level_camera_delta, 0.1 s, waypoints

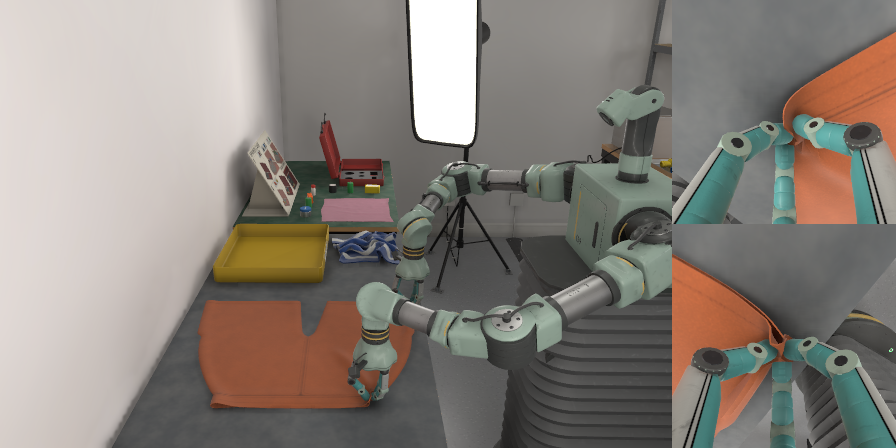R 204 823 1465, -1 100 0, 100 1 -4, 5, tips 0 -15 145, 9 2 146, -7 2 146. L 73 825 1055, 0 100 0, -100 0 4, 7, tips 0 17 145, 0 1 144, -14 -7 144. Base. Camera 1542, -1 37 93, 100 2 0

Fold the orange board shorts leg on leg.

R506467501500501499517t500521487i470486476m529486475 L511479499500500500504t500480489i477513479m524513484 B500500500
